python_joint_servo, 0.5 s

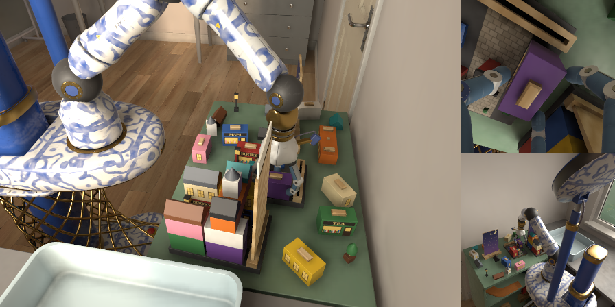R joints -9 44 -31 94 28 51 66, 550 -110 70, 0 0 -100, -16 -99 0, 69, tips 0 -43 147, 37 21 146, -36 21 146. Torso joints 481. Base. Camera 490 -688 649, -7 76 -65, 100 7 -1
arm.servo_j([-0.159, 0.762, -0.543, 1.637, 0.483, 0.883, 1.154])
arm.gripper.move(0.069)
arm.move_thumb(0.000, -0.043, 0.147)
arm.move_index(0.037, 0.021, 0.146)
arm.move_middle(-0.036, 0.021, 0.146)
torso.move(0.481)
base.move(0.000, 0.000, 0.000)

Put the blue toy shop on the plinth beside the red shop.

arm.servo_j([-0.189, 0.656, -0.542, 1.652, 0.400, 0.949, 1.058])
arm.gripper.move(0.076)
arm.move_thumb(0.000, -0.046, 0.147)
arm.move_index(0.040, 0.023, 0.146)
arm.move_middle(-0.040, 0.023, 0.146)
